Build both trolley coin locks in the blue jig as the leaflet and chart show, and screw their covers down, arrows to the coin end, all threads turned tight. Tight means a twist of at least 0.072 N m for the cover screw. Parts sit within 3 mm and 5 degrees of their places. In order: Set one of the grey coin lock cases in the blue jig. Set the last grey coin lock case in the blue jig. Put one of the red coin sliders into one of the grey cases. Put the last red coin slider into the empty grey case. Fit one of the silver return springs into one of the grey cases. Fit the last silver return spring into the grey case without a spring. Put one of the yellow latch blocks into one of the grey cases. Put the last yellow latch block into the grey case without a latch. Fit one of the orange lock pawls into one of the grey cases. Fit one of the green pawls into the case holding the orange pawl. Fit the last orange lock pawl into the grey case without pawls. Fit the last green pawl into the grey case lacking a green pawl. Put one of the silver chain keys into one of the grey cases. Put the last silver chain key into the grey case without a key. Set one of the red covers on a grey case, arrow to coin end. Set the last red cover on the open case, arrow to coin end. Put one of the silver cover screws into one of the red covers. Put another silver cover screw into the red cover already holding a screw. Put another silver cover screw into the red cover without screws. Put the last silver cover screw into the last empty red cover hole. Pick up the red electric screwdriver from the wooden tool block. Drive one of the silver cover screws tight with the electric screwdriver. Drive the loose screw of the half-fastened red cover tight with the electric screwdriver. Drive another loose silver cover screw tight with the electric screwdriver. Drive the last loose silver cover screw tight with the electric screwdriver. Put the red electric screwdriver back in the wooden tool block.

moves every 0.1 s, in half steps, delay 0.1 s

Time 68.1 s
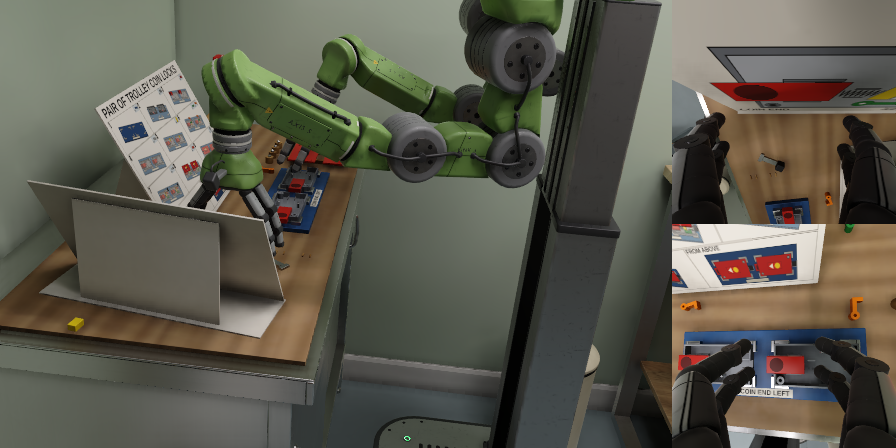C524 R483626632459591493510513599071t518456647i518543647m482544647r482456647e582594637 L464620514500600500404500529126t518574647i518426647m482426647r482574647e535583531

Rt500475501i500525501m500525501r500475501
Rt500477499i500524499m500524499r500476499
Rt500485498
Rt500492498i500507498
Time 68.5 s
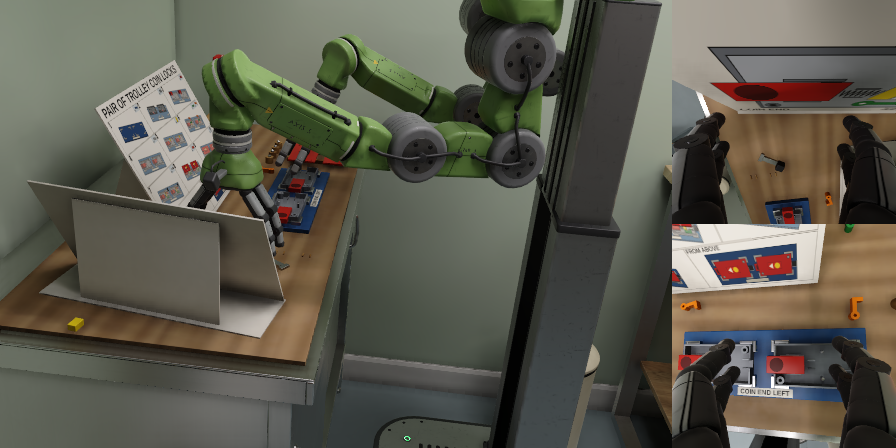C524 R483626632459591493510513599118t518433648i518567649m482567648r482433648e582594637 L464620514500600500404500529126t518574647i518426647m482426647r482574647e535583531

hold
Rt500499499
R498498502498502500500t500509500i500497499m500497499r500503499
R483498512498506500500t500514501i500491500m500491500r500509500
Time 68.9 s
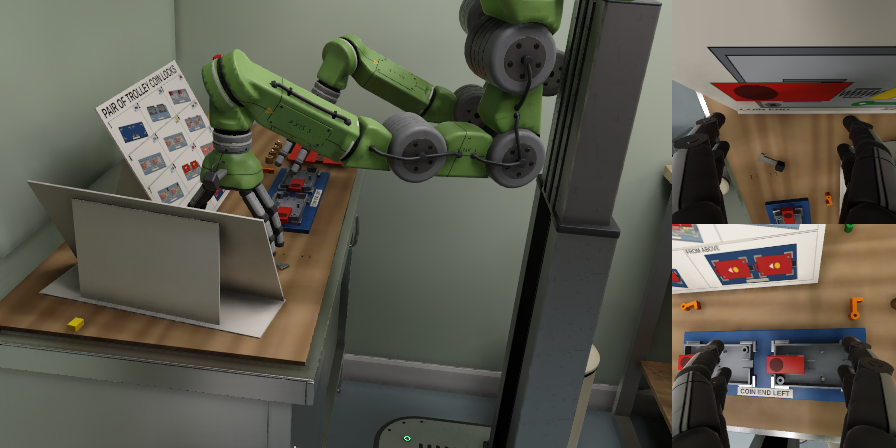C524 R483626632459591493510513599126t519426646i518573647m482573647r482427647e581594637 L464620514500600500404500529126t518574647i518426647m482426647r482574647e535583531

R467496522496514499500t500513500i500488500m500489500r500511500
R450492535491522495500t500509500i500488500m500489500r500511500
R441490546487528494500t500505500i500489500m500489500r500510500
R442490554487532494500t500504500i500489500m500490500r500510500
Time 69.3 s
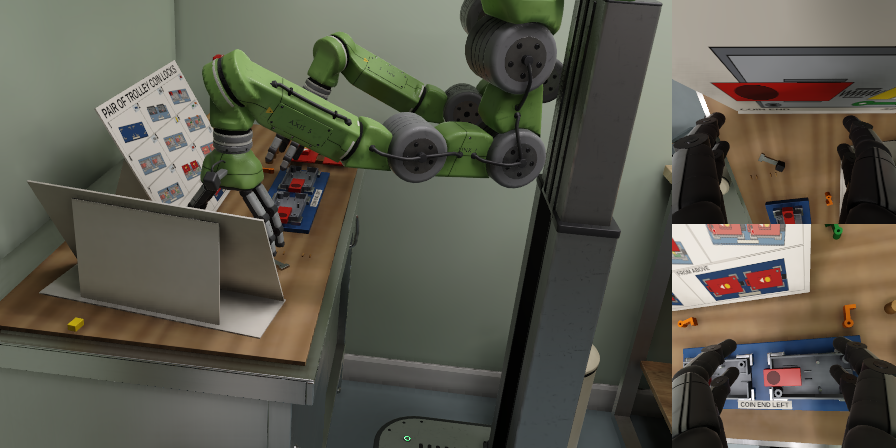C524 R475625637461592493522517596102t518441647i518560647m482560647r482440647e570593638 L464620514500600500404500529126t518574647i518426647m482426647r482574647e535583531

R453492559489534493500t500504500i500489500m500489500r500511500
R466492563489534493500t500505500i500489500m500489500r500511500
R476494566489534493500t500507500i500489495m500489497r500511498
R487496568489534493500t500508499i500488490m500489492r500511492
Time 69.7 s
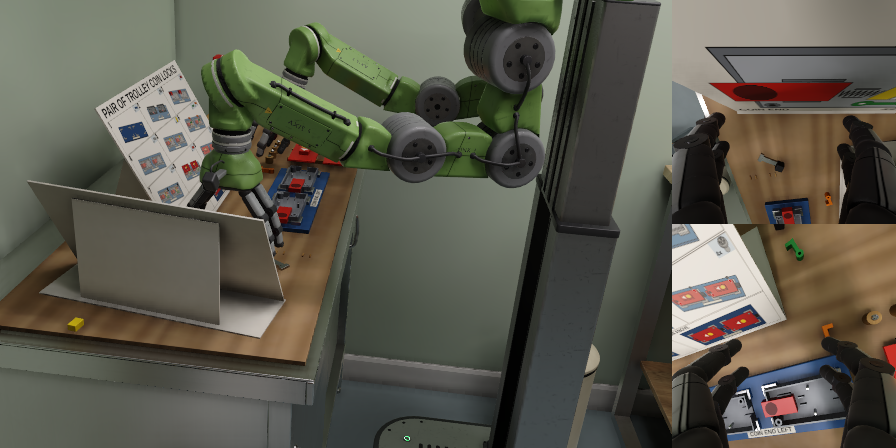C524 R465624649465593493545523586084t518447647i518547647m482548647r482452647e559591642 L464620514500600500404500529126t518574647i518426647m482426647r482574647e535583531

R497498567489534493500t500508499i500488485m500488486r500512487
R505498566489534493500t500508496i500489488m500489486r500512486
R510500565489534491500t500509493i500489493m500489491r500511491
R516500562491536491500t500509489i500489497m500489496r500510495
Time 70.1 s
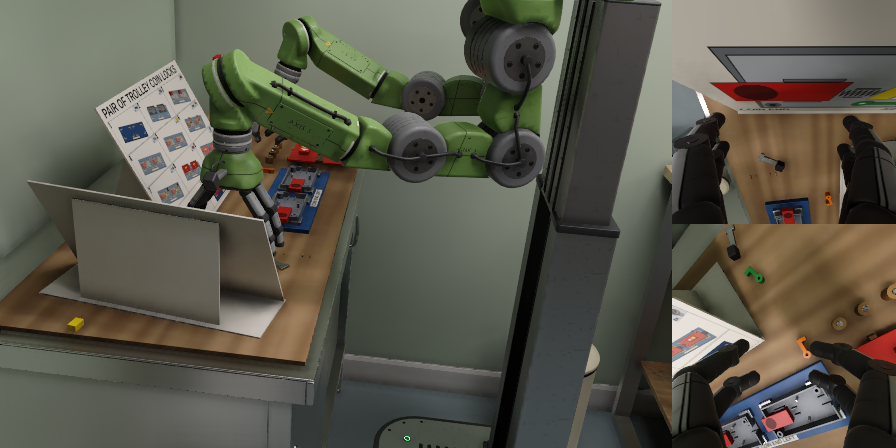C524 R464624662468595494565527571058t518457644i518531632m482532633r482468634e554589646 L464620514500600500404500529126t518574647i518426647m482426647r482574647e535583531

R520502560491536493500t500512487i500490499m500490499r500509498
R520500558491536493500t500510491i500495500m500494500r500506499
R520500558491534493500t500509495i500495500m500495500r500505500
R519500556493534493500t500506499i500496500m500496500r500505500
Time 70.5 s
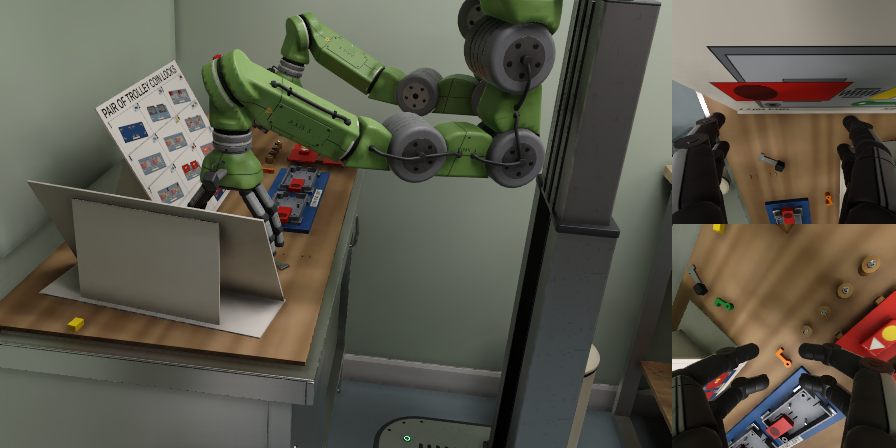C524 R468624675472596494582527550035t518471631i518522631m482522631r482477631e553588650 L464620514500600500404500529126t518574647i518426647m482426647r482574647e535583531

R521502556493536493500t500505500m500496500
R521500554493536493500t500507500r500503500
R521500556493534493500t500506500
R521500554493534493500t500505500
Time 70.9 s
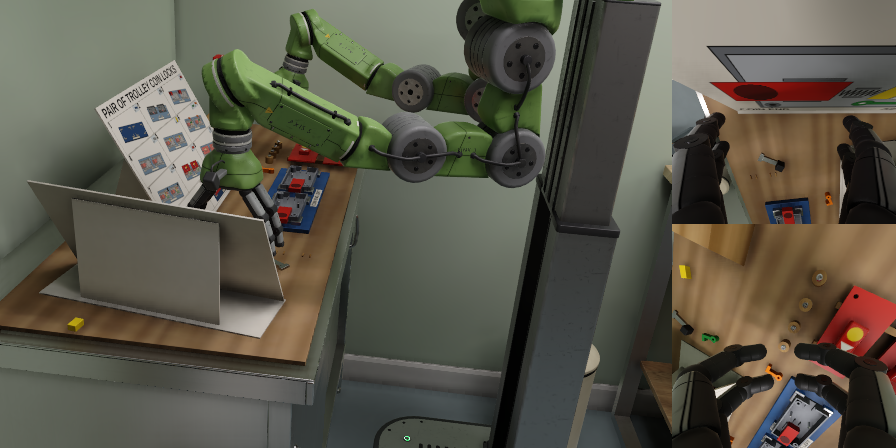C524 R472625686476597496593525527024t518478631i518518630m482518631r482481631e552587655 L464620514500600500404500529126t518574647i518426647m482426647r482574647e535583531

R521500552493536493500t500500499i500497499m500497499r500503499
R519498552493536493500t500499500i500501500m500500499r500501500
R521500552493536493500t500501500i500501500m500501500r500499500
R521500552495536493500m500501500r500499500
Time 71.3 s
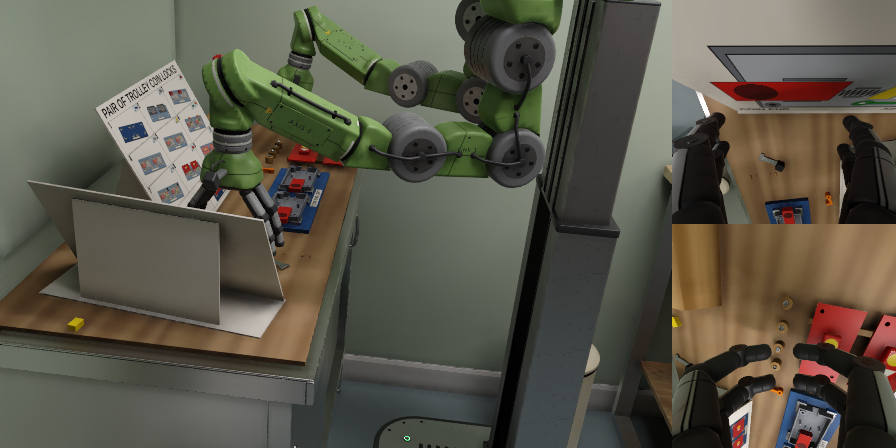C524 R475625697480598496598520501021t518480630i518517630m482517630r482483630e550586660 L464620514500600500404500529126t518574647i518426647m482426647r482574647e535583531

R521502552495536493500
R521498552495536493500
R521498550495536493500
R521498552497536492500
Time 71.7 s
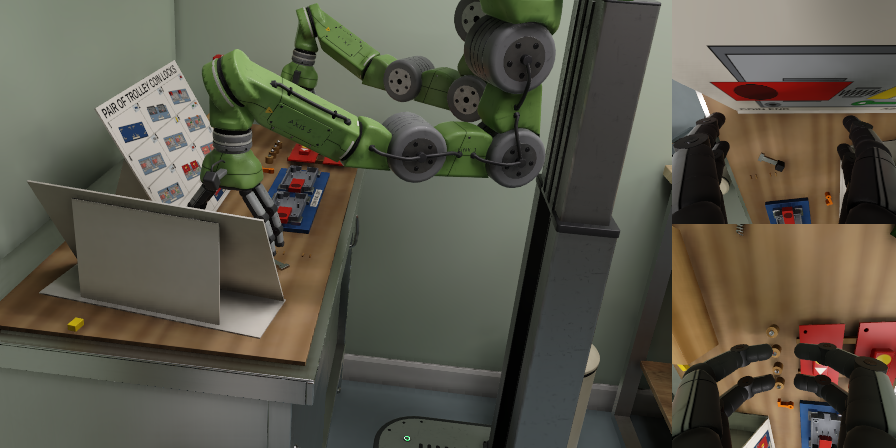C524 R479626707483599496596515479020t518482631i518518630m482518630r482482630e548585664 L464620514500600500404500529126t518574647i518426647m482426647r482574647e535583531

R521500552497536494500
R521498552497536494500
R523498551497536494500
R523500551499536494500
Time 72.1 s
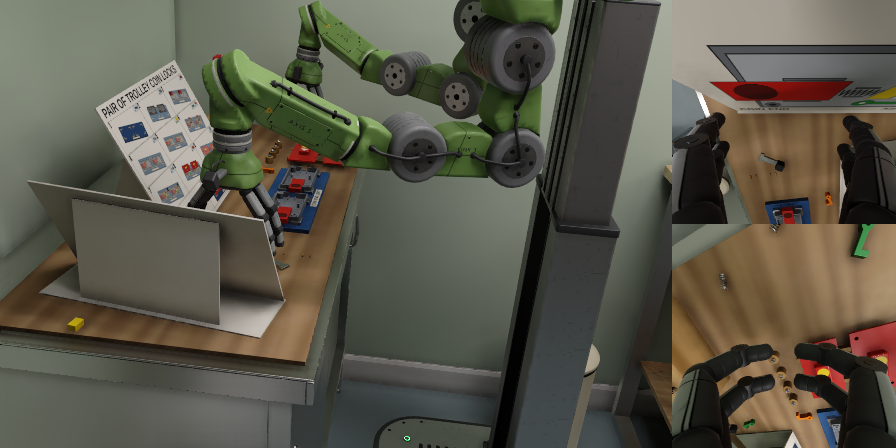C524 R483626719488599497587509451020t518482631i518518630m482518630r482482630e546582671 L464620515500600500404500529126t518574647i518426647m482426647r482574647e535583531

R523504553499536494500
R523506553499536492500
R525508555497536494500
R525510555499536494500
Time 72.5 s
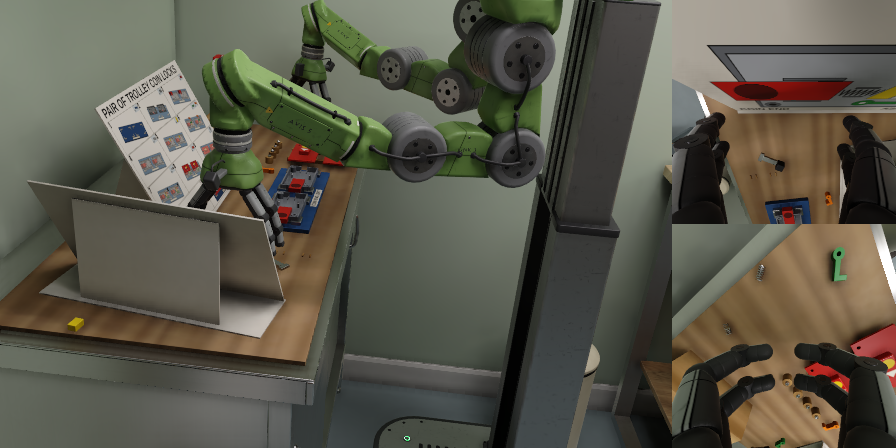C524 R487627729492600498574505433020t518482631i518518630m482518630r482482630e545581676 L464620515500600500404500529126t518574647i518426647m482426647r482574647e535583531

R527514555499536494500
R530518557501536494500
R534524558501536494500
R536528558501534494500
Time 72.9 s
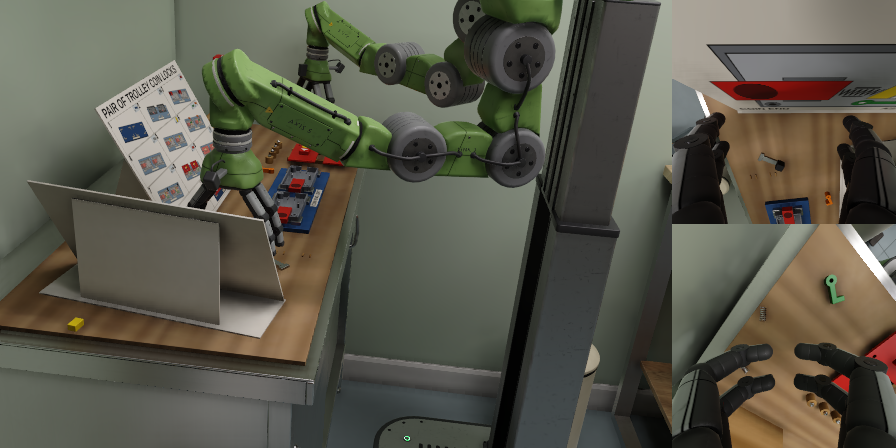C524 R493630742496600499552501415020t518482631i518518630m482518630r482482630e544580685 L464620515500600500404500529126t518574647i518426647m482426647r482574647e535583531

R533530554501532496500
R528528543502526498500
R522520531502518498500
R512510515
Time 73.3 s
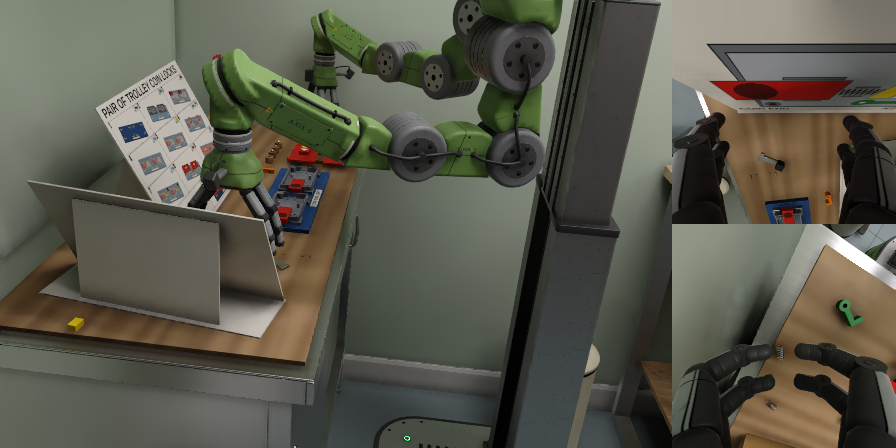C524 R499637753499600499533499406020t518482631i518518630m482518630r482482630e545581691 L464620515500600500404500529126t518574647i518426647m482426647r482574647e535583531

R504500501502502500500
hold
hold
R502498498
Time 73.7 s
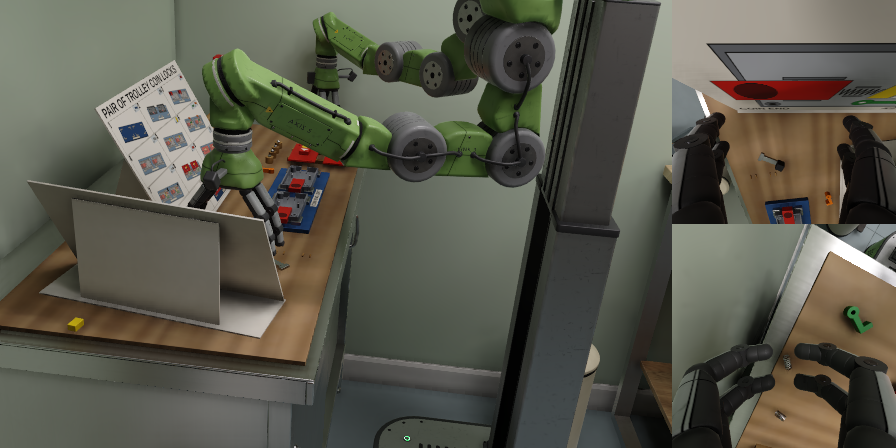C524 R500638754500600500531500405020t518482631i518518630m482518630r482482630e545581691 L464620515500600500404500529126t518574647i518426647m482426647r482574647e535583531

hold
R502506498500494500500
R499518496500484500500
R499530494500480500500
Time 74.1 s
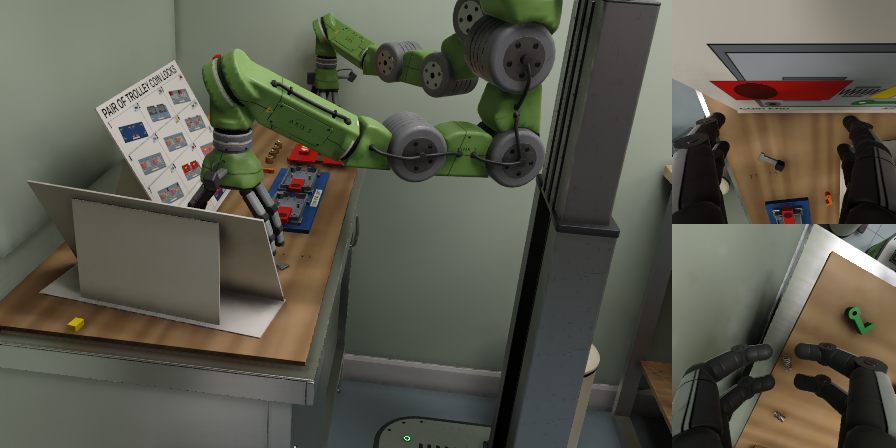C524 R500639754500600500536500407020t518482631i518518630m482518630r482482630e545582691 L464620515500600500404500529126t518574647i518426647m482426647r482574647e535583531

R499534494500484500500
R501528496502490500500
R502520498
R502510498
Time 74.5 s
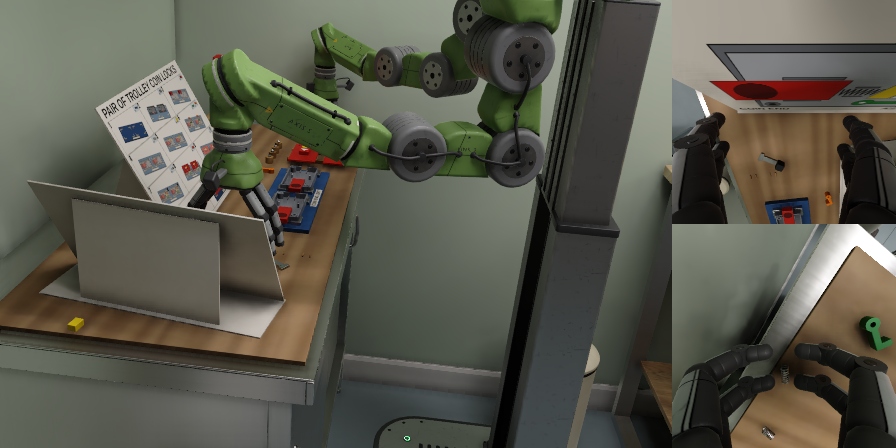C524 R499645754500600500543500410020t518482631i518518630m482518630r482482630e545584691 L464620515500600500404500529126t518574647i518426647m482426647r482574647e535583531

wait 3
R502498498
hold
R501498496
hold
hold
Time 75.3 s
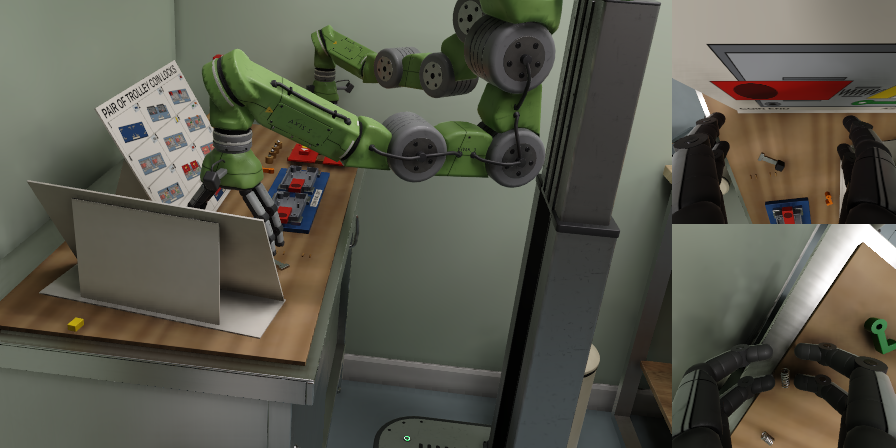C524 R499646753500600500543500410020t518482631i518518630m482518630r482482630e545585691 L464620515500600500404500529126t518574647i518426647m482426647r482574647e535583531

hold
R502496498t500504500i500496500m500496500r500504500
Rt500505500i500495500m500495500r500505500
Rt500505500
Rt500504500i500495500m500495500r500505500
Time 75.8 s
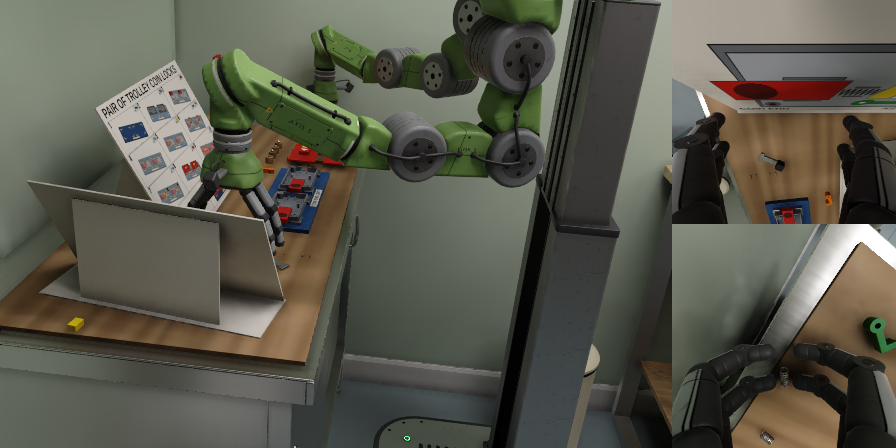C524 R499646753500600500543500410013t518486631i518515630m482514630r482485630e545585691 L464620515500600500404500529126t518574647i518426647m482426647r482574647e535583531

Rt500503500i500495500m500495500r500505500
Rt500503500i500495500m500495500r500505500
Rt500503500i500495500m500495500r500505500
Rt500504500i500495500m500501500r500499500
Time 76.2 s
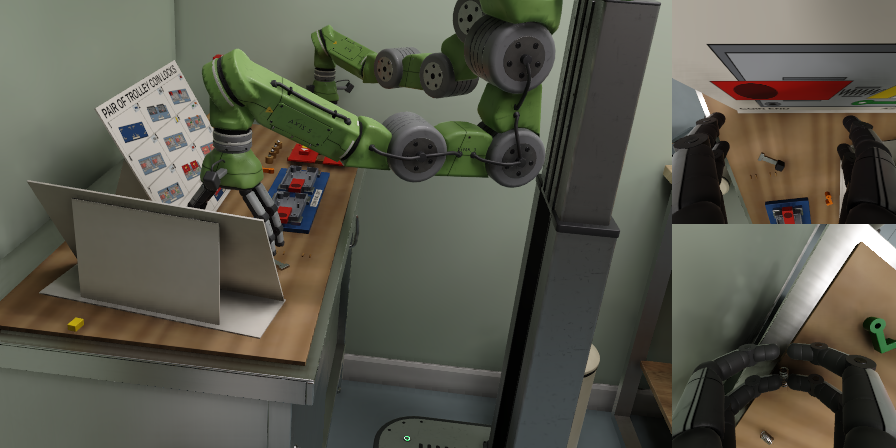C524 R499646753500600500543500410004t518490631i518510630m482510631r482490631e545585691 L464620515500600500404500529126t518574647i518426647m482426647r482574647e535583531

Rt500504500i500495500m500500499r500500499
Rt500504500
Rt500500499i500499499m500497499r500503499
R504496498t500500498i500497497m500496498r500504498
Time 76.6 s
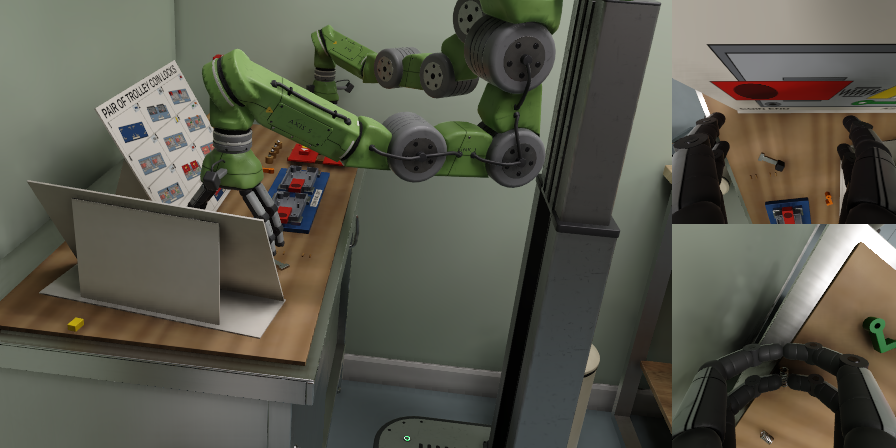C524 R499646753500600500543500410000t518493631i518506631m482511631r482489630e545585691 L464620515500600500404500529126t518574647i518426647m482426647r482574647e535583531

R504486498
R501474496500500502500t500501499i500498498m500496498
R500456488500498502500i500498499
R500450472498492500500
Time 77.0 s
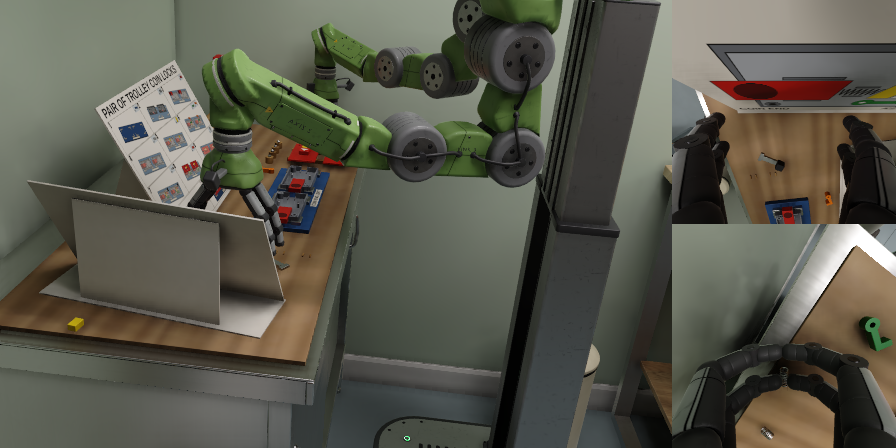C524 R499643753499600500543500410000t518492630i518505629m482510631r482490631e545584690 L464620515500600500404500529126t518574647i518426647m482426647r482574647e535583531

R496454442498486500500
R493466414500482500500
R493480396500478500500
R490490392500474498500
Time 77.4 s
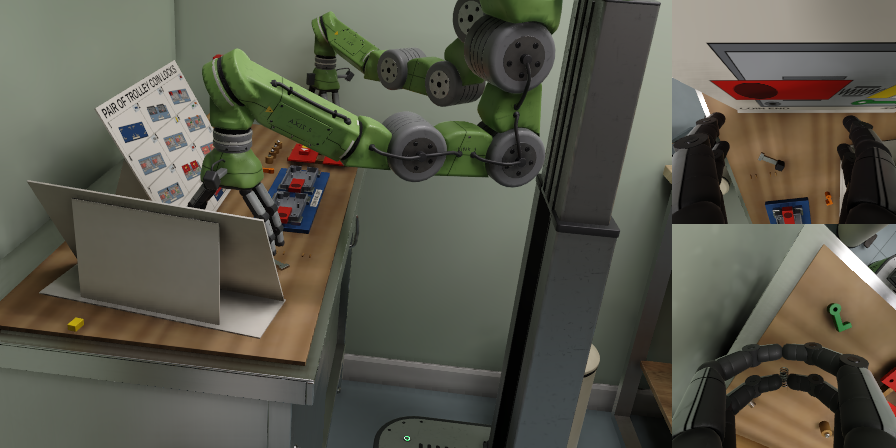C524 R499636743499600500550501414000t518492630i518505630m482510631r482490631e547585683 L464620515500600500404500529126t518574647i518426647m482426647r482574647e535583531

R490498390498470498500
R490500392498470498500
R490500392498468500500
R490500390498466500500
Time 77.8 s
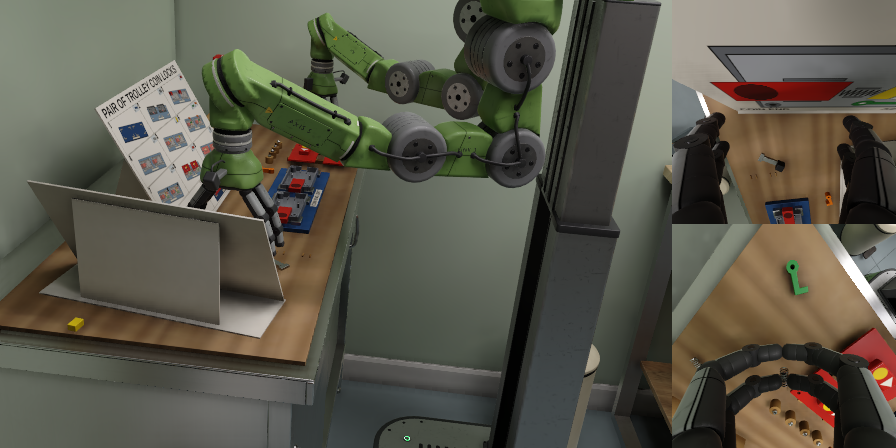C524 R496634719499600500568501427000t518492630i518505630m482510631r482490631e552589665 L464620515500600500404500529126t518574647i518426647m482426647r482574647e535583531

R490500390498466498500
R488500391498466498500
R488500393500468500500
R488502393500468500500
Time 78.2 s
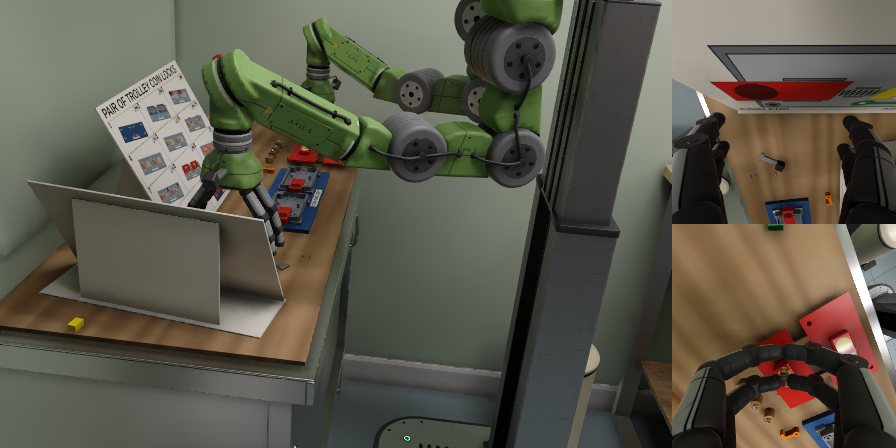C524 R494634697499600500583501445000t518492630i518505630m482510631r482490631e557591654 L464620514500600500404500529126t518574647i518426647m482426647r482574647e535583531

R490502392498468500500
R488500393498468498500
R488500395498470498500
R488500395498472500500
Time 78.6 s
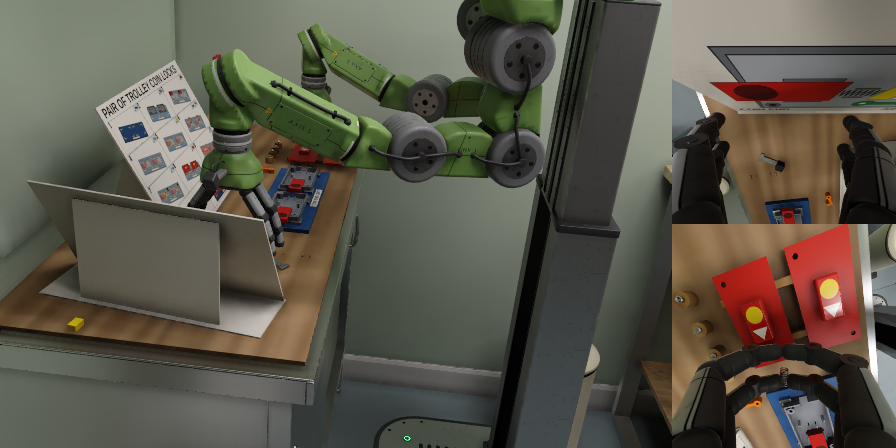C524 R491634675500600501594500465000t518492630i518505630m482510631r482490631e561592646 L464620514500600500404500529126t518574647i518426647m482426647r482574647e535583531

R490500394498474500500
R491500396498476500500
R492504408498480500500
R494510424498486500500
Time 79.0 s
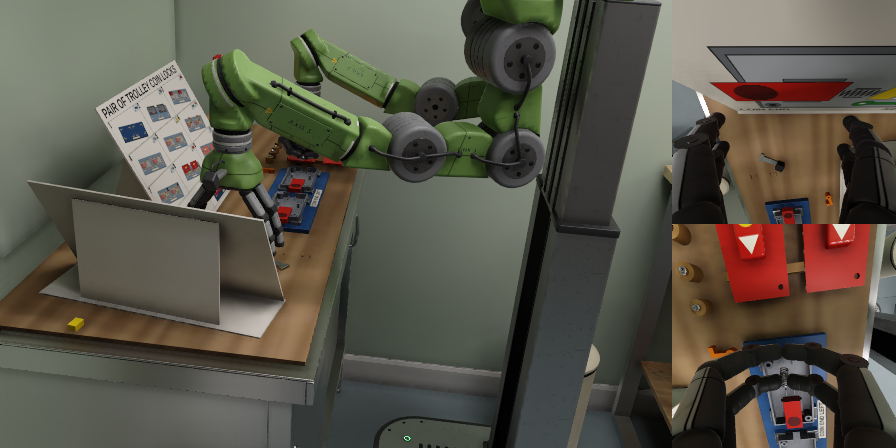C524 R489634654500600501598500482000t518492630i518505630m482510631r482490631e563593640 L464620514500600500404500529126t518574647i518426647m482426647r482574647e535583531

R498518452498492500500
R499520474498496500500
R501514492
R502504500
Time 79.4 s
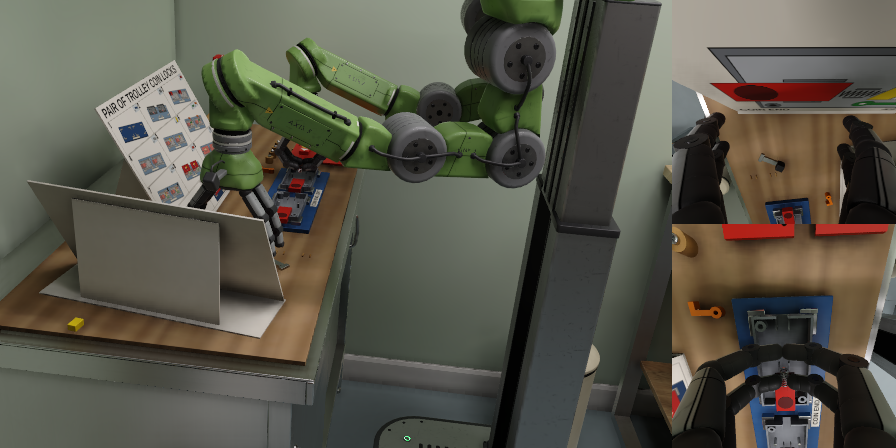C524 R488638644500600500599500488000t518492630i518505630m482510631r482490631e563595639 L464620514500600500404500529126t518574647i518426647m482426647r482574647e535583531

hold
hold
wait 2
R502500502
hold
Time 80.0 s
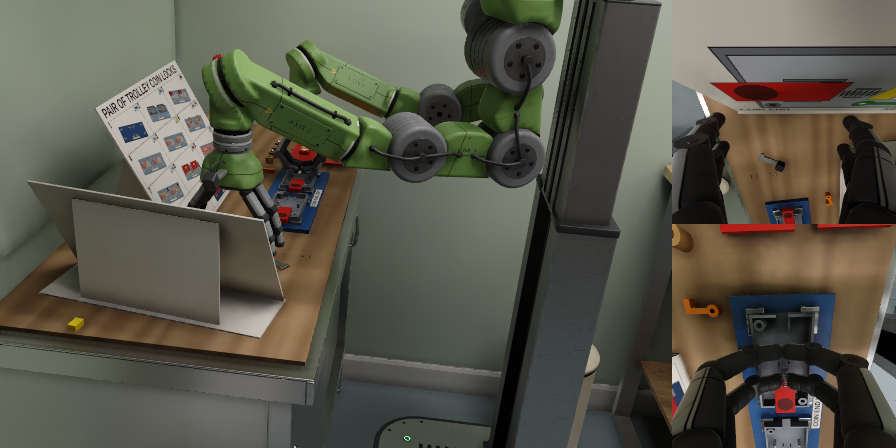C524 R488639645500600500599500488000t518492630i518505630m482510631r482490631e563595639 L464620514500600500404500529126t518574647i518426647m482426647r482574647e535583531

hold
R502498502
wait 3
R500508502
R500516502
R502518502
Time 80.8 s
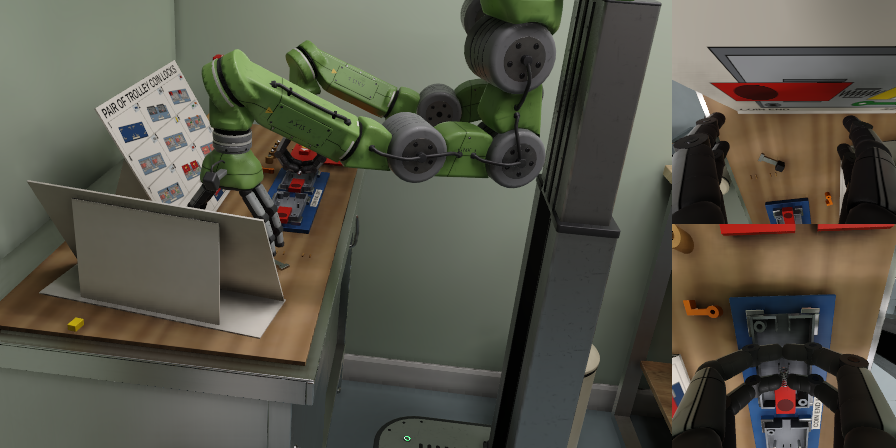C524 R488639645500600500599500487000t518492630i518505630m482510631r482490631e563596639 L464620514500600500404500529126t518574647i518426647m482426647r482574647e535583531

R502512502
R502506500
R502502498
hold
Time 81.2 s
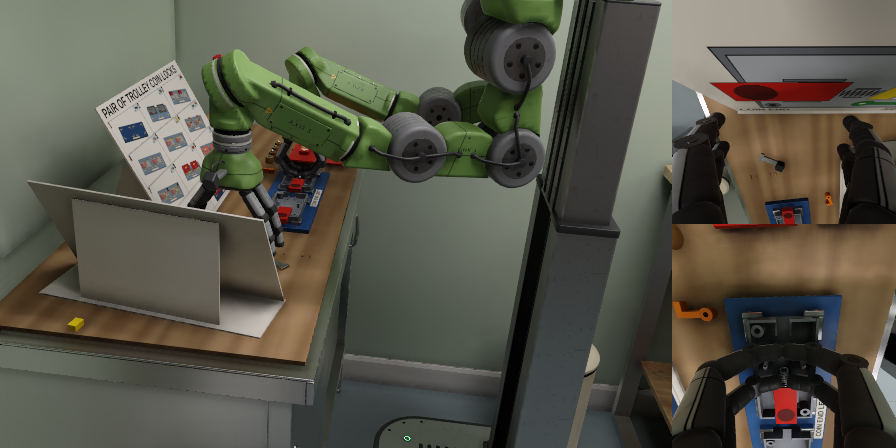C524 R488642645500600500599500487000t518492630i518505630m482510631r482490631e563597639 L464620514500600500404500529126t518574647i518426647m482426647r482574647e535583531

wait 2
Rt500500499i500499500m500497499r500503499
Rt500496500i500504500m500501499r500499499
Rt500492501i500510501m500505500r500495500
Rt500492501i500511501m500507500r500494500
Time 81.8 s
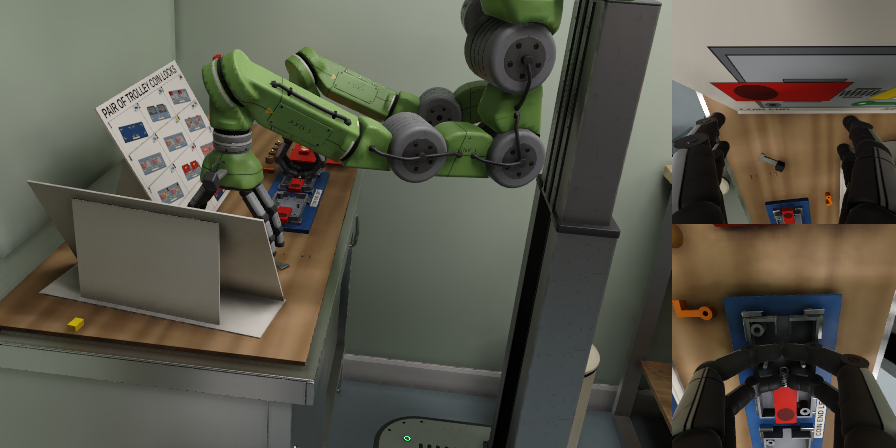C524 R488642645500600500599500487003t518489630i518508629m482511630r482489630e563597639 L464620514500600500404500529126t518574647i518426647m482426647r482574647e535583531

R502500500i500510502m500507501r500493501
R502500500i500508501
hold
Ri500505500m500502500r500497500
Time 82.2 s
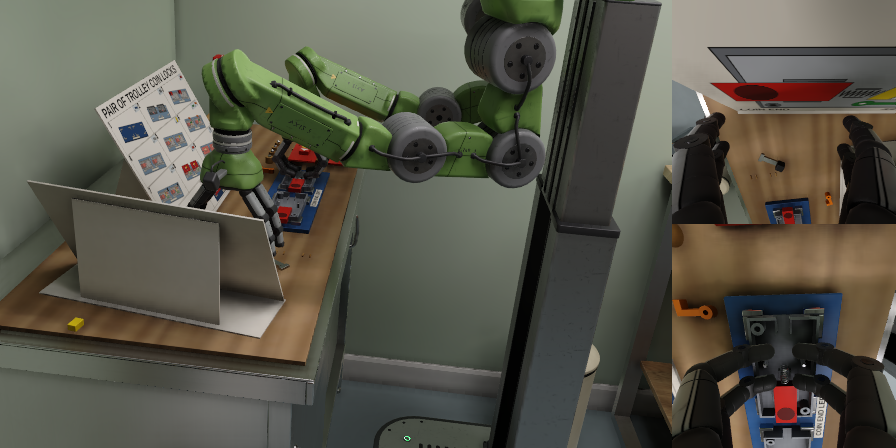C524 R488642645500600500599500488017t518483631i518517630m482517631r482484630e563597639 L464620514500600500404500529126t518574647i518426647m482426647r482574647e535583531

R502498502
R502492502
R502480500i500501501m500499500r500500501
R502468500i500498500m500499500r500501500
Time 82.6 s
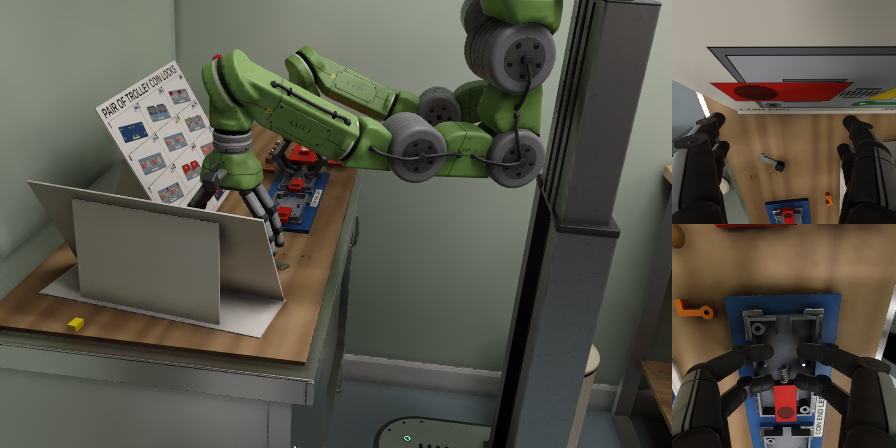C524 R488640645500600500599500488022t518483631i518521631m482518631r482481630e563596639 L464620514500600500404500529126t518574647i518426647m482426647r482574647e535583531

R502462500i500497500r500502500
R502460502i500497500
R502470502
R502484502
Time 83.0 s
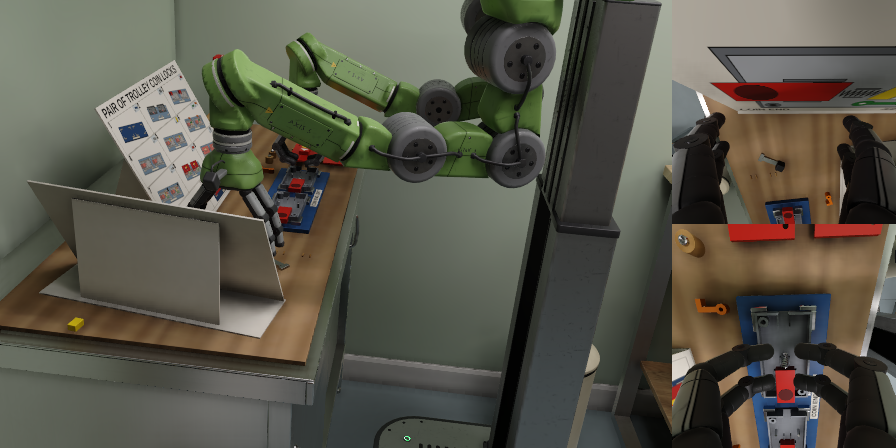C524 R488633645500600500599500488019t518483631i518518631m482517631r482483631e562592639 L464620514500600500404500529126t518574647i518426647m482426647r482574647e535583531

Ri500499500
hold
hold
R504500499 B502496502
B507485508
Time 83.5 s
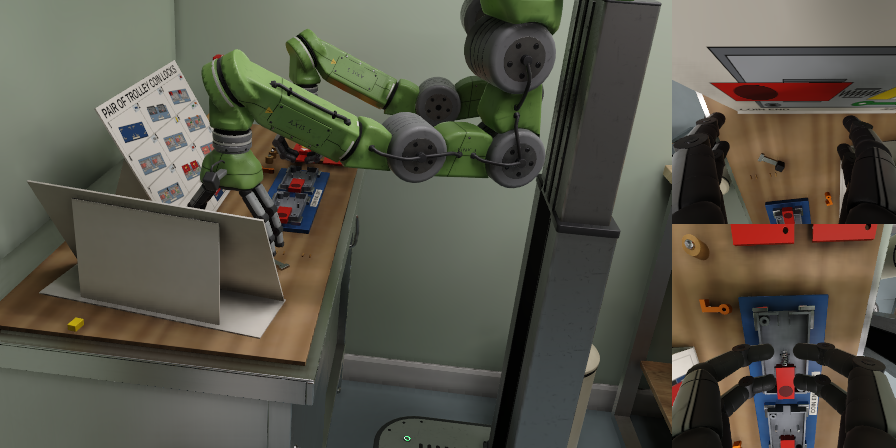C524 R488632645500600500599500487018t518483631i518517631m482517631r482483631e562592639 L464620514500600500404500529126t518574647i518426647m482426647r482574647e535583531

B514471516
B520458523
B523452526
B524451527
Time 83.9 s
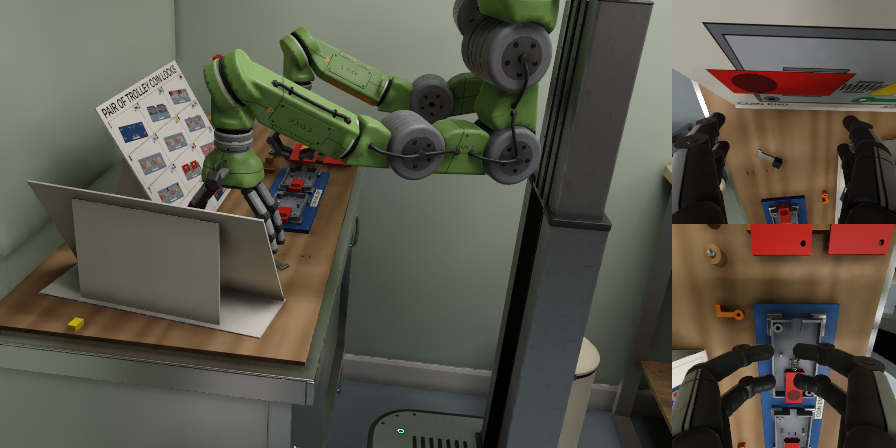C524 R481632652500600500600500492018t518483631i518517631m482517631r482483631e553592653 L464620520500600501403499524126t518574647i518426647m482426647r482574647e533583543

B520459523
B514472516
B506488507
hold
